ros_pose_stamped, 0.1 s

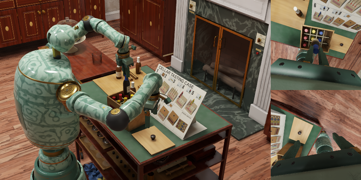R 420 -382 1039, 0 0 -100, -72 -70 0, 110. L 463 -1 1087, 12 3 -99, 17 -98 0, 18. Base. Camera -286 -1653 2072, 38 77 -51, 90 -44 0
right_pose: {position: {x: 0.4201, y: -0.3824, z: 1.0395}, orientation: {x: -0.921, y: 0.390, z: 0.003, w: 0.001}}
right_gripper: {position: 0.1100}
left_pose: {position: {x: 0.4629, y: -0.0007, z: 1.0874}, orientation: {x: -0.994, y: -0.087, z: -0.062, w: 0.008}}
left_gripper: {position: 0.0182}
base: {forward: 0.0000, left: 0.0000, turn_left: 0.000}

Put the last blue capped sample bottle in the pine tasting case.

right_pose: {position: {x: 0.4199, y: -0.3824, z: 1.0396}, orientation: {x: -0.921, y: 0.390, z: 0.003, w: 0.001}}
left_pose: {position: {x: 0.4338, y: -0.0295, z: 1.0871}, orientation: {x: -0.992, y: -0.111, z: -0.062, w: 0.009}}
left_gripper: {position: 0.0003}
